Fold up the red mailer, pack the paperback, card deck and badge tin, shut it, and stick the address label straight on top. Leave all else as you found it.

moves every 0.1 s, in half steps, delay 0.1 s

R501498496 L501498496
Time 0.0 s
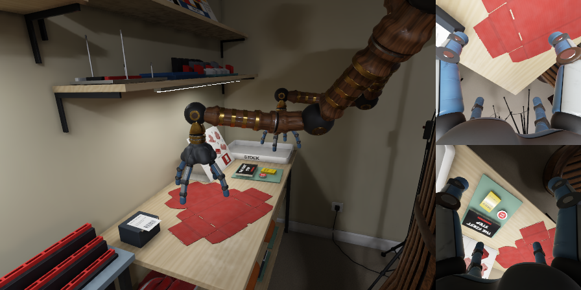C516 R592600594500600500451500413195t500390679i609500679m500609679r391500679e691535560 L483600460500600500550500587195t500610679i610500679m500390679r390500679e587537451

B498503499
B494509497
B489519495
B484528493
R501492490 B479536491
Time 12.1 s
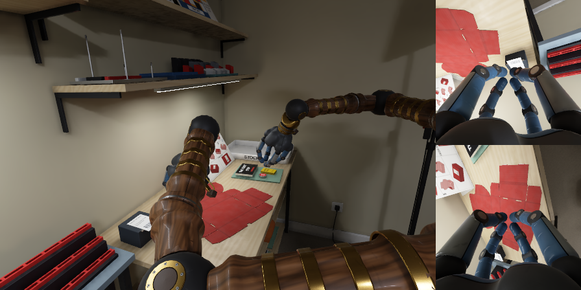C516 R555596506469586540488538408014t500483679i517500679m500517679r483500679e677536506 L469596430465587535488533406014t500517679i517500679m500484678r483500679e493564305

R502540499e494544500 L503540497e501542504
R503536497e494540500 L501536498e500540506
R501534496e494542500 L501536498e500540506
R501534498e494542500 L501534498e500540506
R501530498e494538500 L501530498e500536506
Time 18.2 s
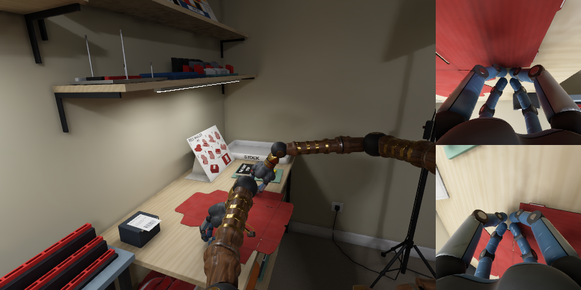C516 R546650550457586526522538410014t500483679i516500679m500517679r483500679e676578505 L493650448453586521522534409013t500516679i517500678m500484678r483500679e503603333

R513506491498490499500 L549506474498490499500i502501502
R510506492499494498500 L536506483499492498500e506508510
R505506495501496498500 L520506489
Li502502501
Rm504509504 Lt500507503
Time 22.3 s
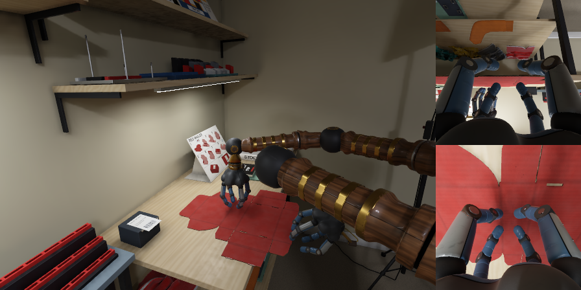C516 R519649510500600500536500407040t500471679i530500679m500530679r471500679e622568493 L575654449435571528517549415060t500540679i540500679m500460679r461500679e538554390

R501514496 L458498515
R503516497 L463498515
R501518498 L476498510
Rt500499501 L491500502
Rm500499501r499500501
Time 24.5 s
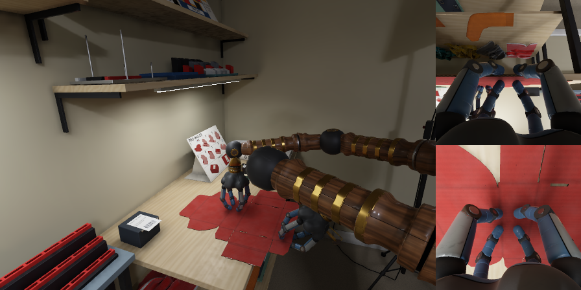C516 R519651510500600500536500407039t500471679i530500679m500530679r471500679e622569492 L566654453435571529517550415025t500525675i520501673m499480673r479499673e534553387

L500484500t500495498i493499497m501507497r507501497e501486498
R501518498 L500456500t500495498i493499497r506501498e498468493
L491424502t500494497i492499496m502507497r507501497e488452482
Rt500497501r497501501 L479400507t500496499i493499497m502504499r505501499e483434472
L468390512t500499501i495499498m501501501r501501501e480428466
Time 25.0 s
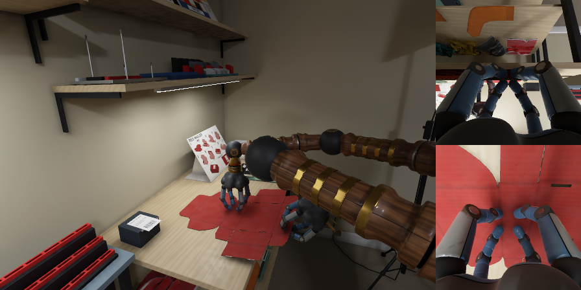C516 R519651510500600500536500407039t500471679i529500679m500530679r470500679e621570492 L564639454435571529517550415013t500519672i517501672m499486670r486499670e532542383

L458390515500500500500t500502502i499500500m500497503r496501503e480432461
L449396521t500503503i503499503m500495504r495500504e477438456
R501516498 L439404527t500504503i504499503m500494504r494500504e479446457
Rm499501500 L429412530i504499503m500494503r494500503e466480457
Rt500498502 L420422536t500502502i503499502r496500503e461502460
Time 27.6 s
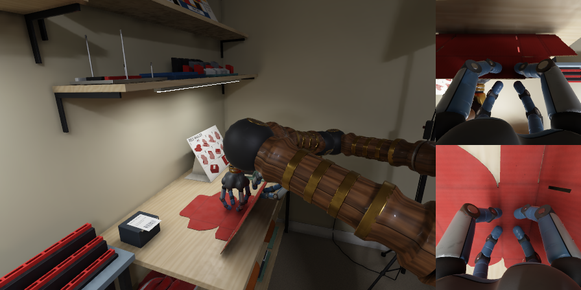C516 R519651510499600500536501407041t500469678i530500678m499530678r468499678e623570493 L548610462435570529516550415042t500531679i532499679m500469679r469500679e522536372

Rr499501500 L569600467i500501500e525562544
Rt500502500i499500500m501498500r504501499 L557606472e522568539
Rt500505498i493499498m501493498r508500497 L546608477e523570536
Rt500508497i489499496m501489496r512500495 L536606481e519572528
Rt500506497i491499496 L527594487e517566521
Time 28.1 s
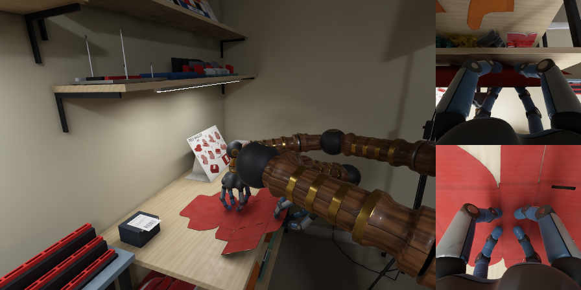C516 R519651510499600500536501407035t500471677i526500677m500526677r469500678e623570493 L564639454435570529517550415042t500531679i532500679m500469679r469500679e529554383

Rt500501500i497500499m500497499r508500498e491512495 L517580490e513554514
R505510495t500496502i504500501m500504501r498501501 L510550492e505536505
Rt500495503i506500503m500506503r494500503 L505516495e498510499
Rt500494503i507500503m500507503r494500503
Rr494500503
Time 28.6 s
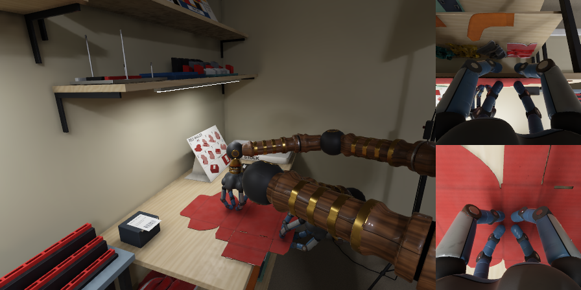C516 R519652510499600501536501407027t500475675i523500675m500523675r476500675e623570493 L568653453435570529517550415043t500531679i532500679m500469679r469500679e531561386

Rt500494503i506500503m500506503
hold
R507502496
R515472492r495501502
R528448483
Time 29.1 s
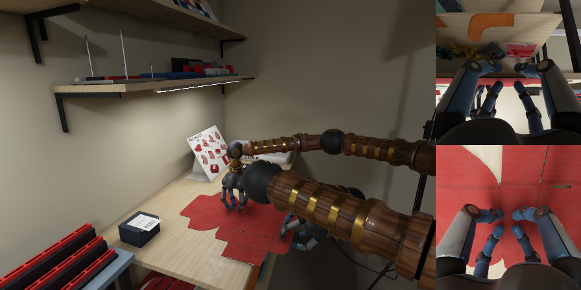C516 R521650509500600500536500407038t500470678i527499678m500527678r472500677e624569494 L568654453435571529517550415043t500531679i532500679m500469679r469500679e531561385

R550456462t500499501i504501501m500504501r497500501e549478524
R564486447t500499501r498500501e557492526
R562514449i502500501e550508520
R546530461
R522542479
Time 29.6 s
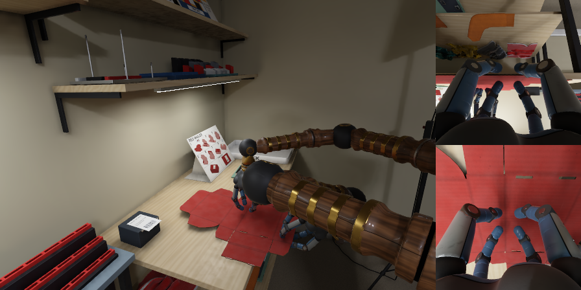C516 R535648498499600501536501407043t500469679i531500679m500531679r469500678e640567500 L568653453435571529517550415043t500531679i532500679m500469679r469500679e531561385

R507544491
R502526494
Rm500500501
hold
Ri501501501r499501501
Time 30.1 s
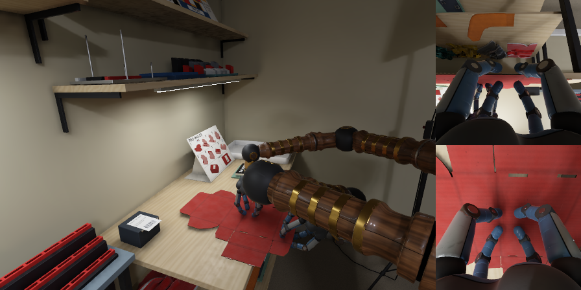C516 R536651498499600501536501407042t500469678i531499678m500531678r469499678e640569500 L568653453435571529517550415043t500531679i532500679m500469679r469500679e531561385

L498490499
L491464502
Rt500499501m500501501 L482442505t500499499e483462485
Rm500501502 L470434512e484454483
Ri502502502m501502502 L458440517e479458478
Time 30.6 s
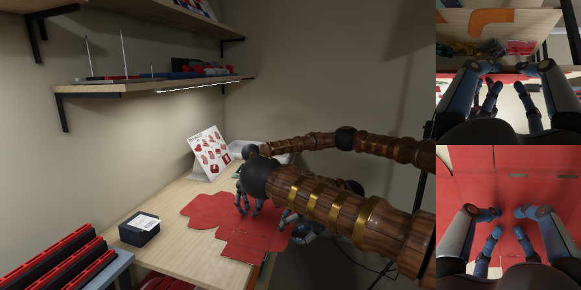C516 R536651498500600500536500407041t500468679i530498678m499529677r469499679e639569500 L564643454436571529517550415045t500534680i533503680m500469679r469500679e528554383

Rm501504503 L446452522t500496498i498497499e475466472
Rt500501500i503503503m502504503 L434466529i498496499e475476472
Rm502505503r499501501 L431486531t500495498i497495498e476488475
Ri504503502r499501501 L432504529t500499499i497494498e481498480
Ri504503502m503505503 L442516523t500499499i492495497m500504498r504500498
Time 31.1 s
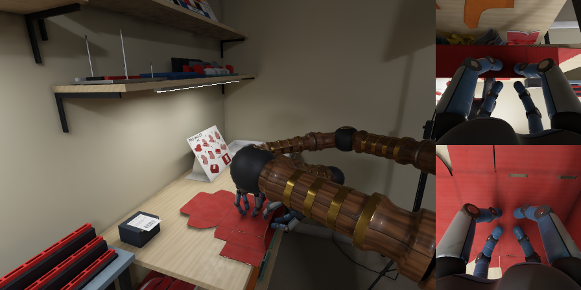C516 R536651498499600501536501407041t500469679i530499679m499530678r469501679e640569500 L549637461436571528517549415041t500530678i534503679m500469679r469500679e522549376

Ri505503502 L454522516t500497499i489497497m500509497r509500497
Rm503505503 L473516509t500495498i489499496m500510496r510500496
Rm503506503r499500501 L489506501m500508497r508500497
Ri506504502 L505494497t500504503i507500503m500493503r493500503
Rm504506503 L524484488t500506504
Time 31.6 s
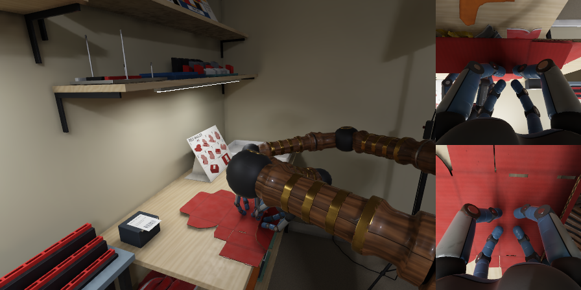C516 R536651498499600500535501406041t500469679i530499679m499530679r469501679e640569500 L544639463436571528517549415029t500526676i523500675m500478675r477500676e521551375

Rm504507503 L550476477t500507504e513488512
Rt500499501i506503502 L564464470i506500503e519478516
Rr498499501 L562440471t500500499i505500502e519470514
L548432478t500499499e516466509
Rm504508503r497499501 L524458488
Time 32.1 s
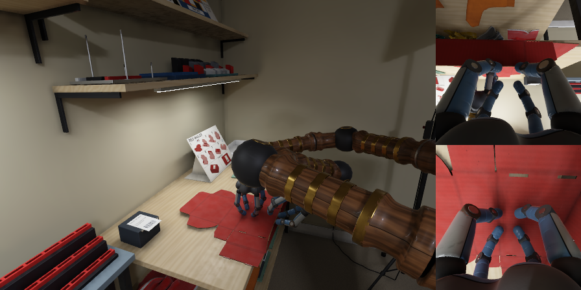C516 R536651498499600500535501407041t500469679i531501678m499530679r470501679e640569500 L559626457436571529516550415043t500532679i533500679m500470679r470500679e525544378

Lt500499500i499500500
Ri506502503
Rt500498501m504509503 L501500498
hold
Rm505509503r497498501
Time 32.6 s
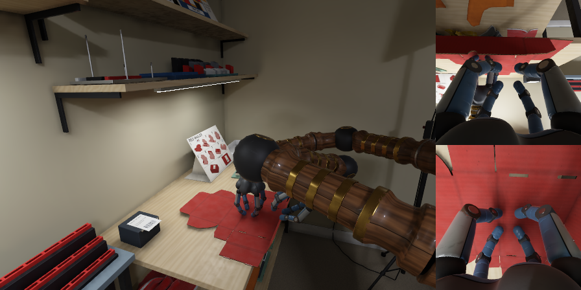C516 R536651498499600501536501407041t500469679i531501678m500531678r469501679e640569500 L560625457435571529517550415042t500531679i532500679m500470679r469500679e526543378

hold
hold
R507490496498506499500t500493501i511501503m504513503r492498501 L498480462501504482500t500504500i503500499m500496500r496500500e458468449
R511460497498514499500t500486501i518501503m504520503r485498501 L494460430502510463500t500510500i509500499m500490500r490500500e419460397
R514450495499526502500t500484500i520500500m500520500r485500500 L476458431502518461500t500514500i514500500m500485500r485500500e403480369
R519462493499538504500t500485499i513499498m497512498r485501499 L458466449503526468500t500516500i517500500m500482500r483500500e409500363
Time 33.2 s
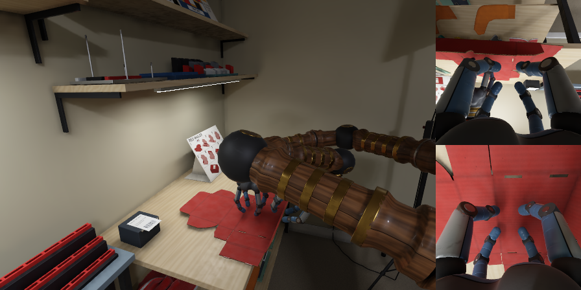C516 R537646498499600500528500404067t500459680i544502681m504546681r459499680e641567501 L559621448450580533520547414055t500538679i537500678m500464679r464500679e517538367

R524478496499546504500t500486499i511499498m496510498r485501499 L439476473504534476500t500517500i518500500m500482500r482500500e417512357
R523488498497550503500i507499499m497505499 L422486497507542483500t500517500i518500500m500482500r482500500e429524358
R523492500497552503500 L409492512508548488500t500516500i517500500m500483500r482500500e444534366
R523492498498552501500 L406494518509548490500e456542380
R526492497498550501500 L406494516508546492500e468542398
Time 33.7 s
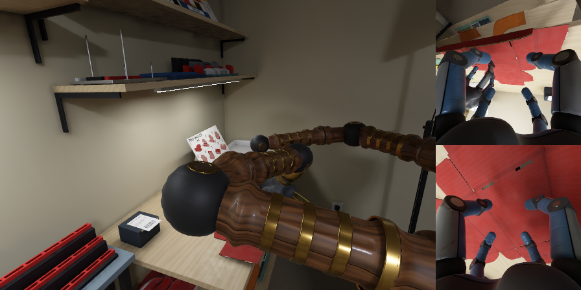C516 R544641497495600500476499403095t500442679i558500679m500557679r442500679e652564504 L538616447483585550493549413111t500566679i565500679m500435679r435500679e495542324

R522492496499548504500 L413494515508544492500t500502500e477542417
R521494498499546504500 L414496518510540492500e484546437
R524492496498548501500 L410500525510536494500
R526492497498550501500e520496503 L404504532507530496500
R526494497499552504500e520494503 L409510537505518497500
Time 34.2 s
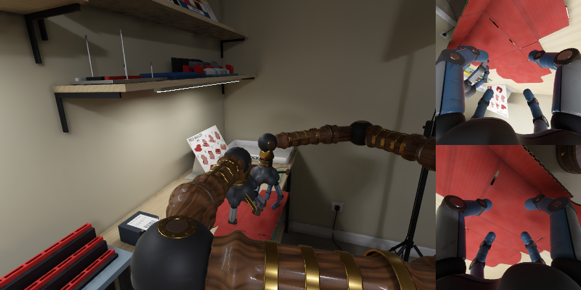C516 R550639497493600502434496425095t500442679i558500679m500557679r442500679e660564505 L514616454509582557465556425115t500568679i567500679m500433679r432500679e491555311

R525494499499552504500 L416514541502508499500
R526498497498552506500 L419518544e505538543
R524506496498548508500 L419518546502500501500e508526548
R518528497501532511500 L421518547
R509542498503516511500 L429518540
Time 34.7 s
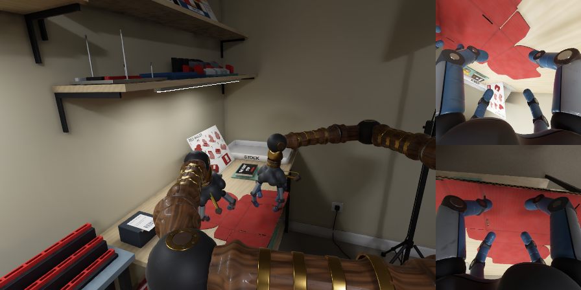C516 R556642497487599506408490461095t500442679i558500679m500557679r442500679e669566506 L490621466513581557463557427115t500568679i567500679m500433679r432500679e492564322

R502526499502506507500 L460510524
L489502503
L501496496
hold
hold
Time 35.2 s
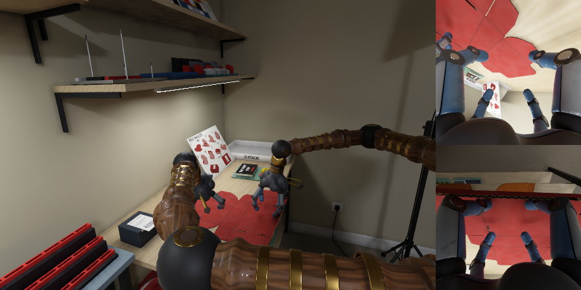C516 R556645497484599507408488464095t500442679i558500679m500557679r442500679e671569506 L485622470512581557463557427115t500568679i567500679m500433679r432500679e493566326

R499502498 L498504499
R497510497500502500500 L488520513500502500500e508512523
R497520497500504500500 L476540527500504500500
R497526497500504500500 L470548533500504500500
R495524496500504500500 L473546530502504501500
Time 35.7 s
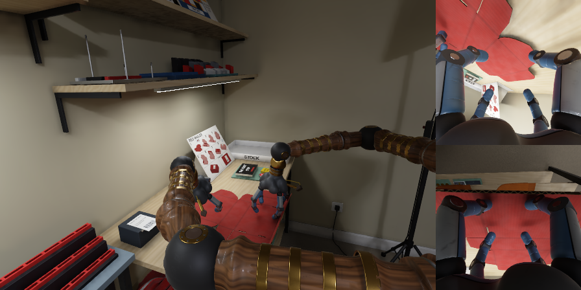C516 R556649497485599507407488466095t500442679i557500679m500557679r442500679e670571506 L480630475514581557461557428115t500568679i567500679m500433679r432500679e496571333

R497514497 L485526517
L495506503
L499498498
hold
Ri501502501 L501502498
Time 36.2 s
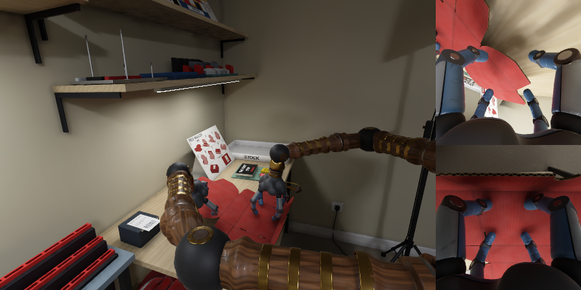C516 R555650496485599506406488467095t500442678i557499678m500557679r442500679e669572506 L478634478514581557460557428115t500568679i567500679m500433679r432500679e497574337

Rt500500501m501501500 L502522501
Ri501503502 L503540505e509522519
L508536515e512516524
R499508498503502503500 L516522525i501500500
Rt500499500i502503501 L520510533
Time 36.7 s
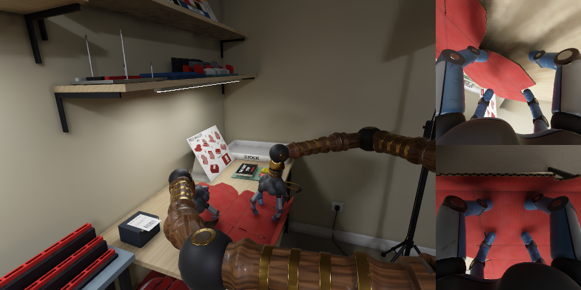C516 R555650496486599506406489467095t500443679i557499678m500558679r442500679e669572506 L480641481514581557460558429115t500568679i567500679m500433679r432500679e499577341

R499510498502502501500i502504501 L518496534500500500500
R496512499500502494500 L514476518504506493500
R494514500495500486500i503504502 L511456499510514488500
R492516500494500484500m499500500e450498494 L515450490512520487500
R492518500494502484500e446496493 L524456488514524487500t500499500
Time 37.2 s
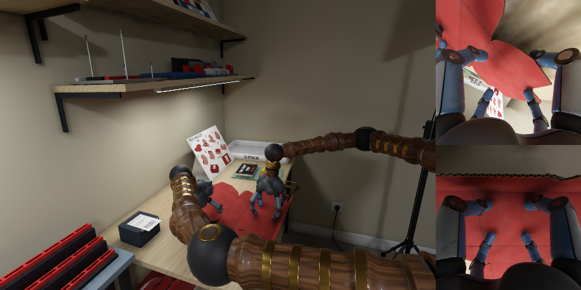C516 R555651497496600501406496467095t500443679i556499679m500558679r442499678e662570505 L485634485525576559458564436116t500569679i568500679m500433679r432499679e501579344

R496516501496500491500i504504502e468504495 L534462491516526488500r500501500
R499514498501500498500r501501501 L540466490517528492500
Ri504504501r500502501 L547472486519528499500t500498500e499520489
L549482480520526503500e496524478
Ri504504501r500502501 L548488478521526508500e496530476
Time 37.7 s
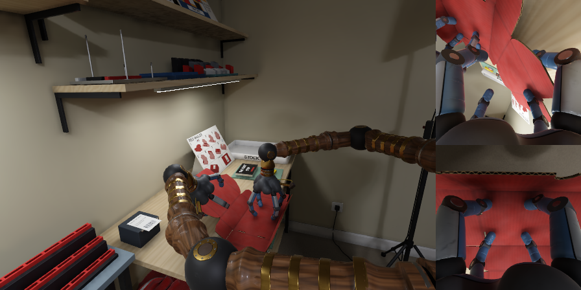C516 R554651497500600499405500468096t500442679i557500679m500558679r443499678e658570505 L496625482543565562446574460116t500568679i568500679m500433679r432500679e500585339

L550492478520526510500e499532475
Rr500503502 L550498478519520516500e496528470
Rm499500501 L550506477519516520500e494528461
L550512477518512524500t500498500
Rr499503501 L550514478516508525500
